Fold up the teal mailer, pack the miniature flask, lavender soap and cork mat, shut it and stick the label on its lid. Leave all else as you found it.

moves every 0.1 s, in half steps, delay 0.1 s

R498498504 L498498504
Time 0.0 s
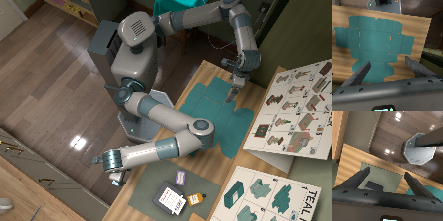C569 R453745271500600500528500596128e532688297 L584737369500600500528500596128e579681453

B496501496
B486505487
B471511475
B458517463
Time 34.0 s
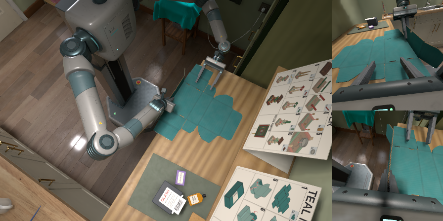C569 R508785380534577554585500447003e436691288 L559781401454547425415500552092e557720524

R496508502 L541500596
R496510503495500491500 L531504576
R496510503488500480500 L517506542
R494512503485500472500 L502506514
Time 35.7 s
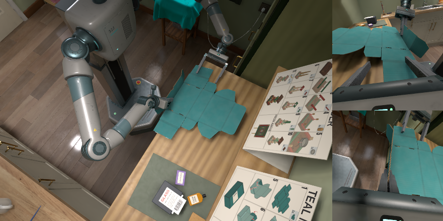C569 R508789380554573542581469450003e422712289 L563784412453547425415500553128e555720530

L451496422e516508452
L451496422
L449494421
R498500502502498502500 L453496426
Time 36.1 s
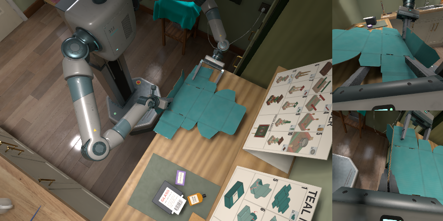C569 R508789380554573542580469449003e422712289 L556784401453547425415500553128e556721525

R500496502507498511500 L467498444
R500492502512498520500 L486504466500500500487
R502488502517498528500 L502508482
R502488500518498532500 L509510491500500498487
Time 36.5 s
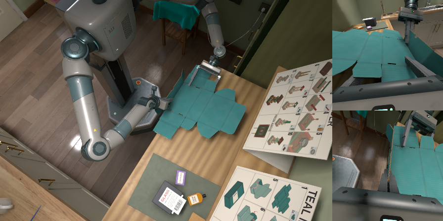C569 R508789380551573544582474448003e424710288 L550784391453547425415500553115e558722518

R500484502520498533500 L511510493
R502482502519498528500e566412506 L511512493498500496487
R502484502514498520500e548436506 L513512492
L509512493499500492473
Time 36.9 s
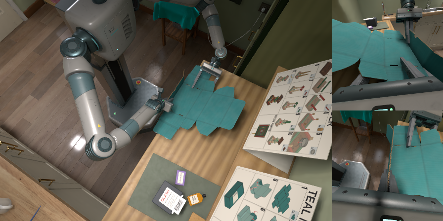C569 R508788380538577552584495447003e433696288 L552784390452546425415497553091e558723516

L511510493
L503510494499502492474
L505506495
L498506496499502494461
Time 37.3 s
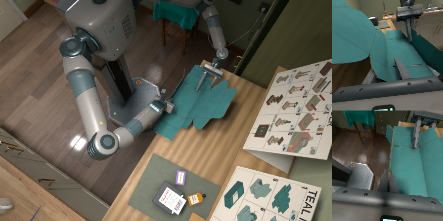C569 R507787380533577555585501448003e437692288 L555785389453546425415498552039e558724514

hold
L494506499
L496502500500500498500
hold
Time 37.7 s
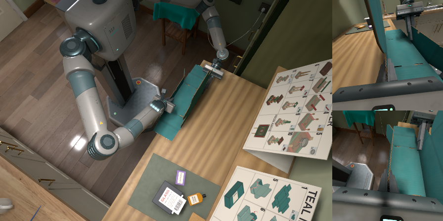C569 R508786380533577555585501447003e437692288 L555786388453546425415500553003e558725514

hold
hold
R500500502500500500523
hold
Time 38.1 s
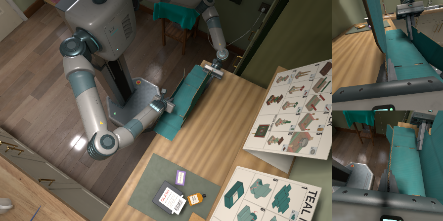C569 R508786380533577555585501447003e437692288 L555786388453546425415499553003e558725514

hold
hold
R490474497500500498500
R484432486504500497500
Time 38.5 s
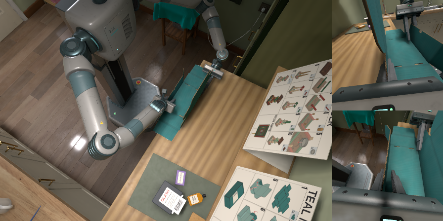C569 R508787380533577555585501447026e437692288 L555786388453546425415499553003e558725514

R475392475507500495500e445418475
R470370468509500493500
R451382476513500494500
R427412491517498490500
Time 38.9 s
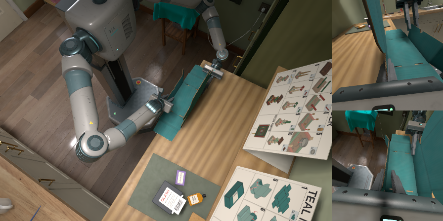C569 R505771376536574557585500447026e429682285 L555786388453546425415499553003e558725514

R398450508522498489500
R377480519524498485500e343556485
R379510520524500485503
R400540510522500487500
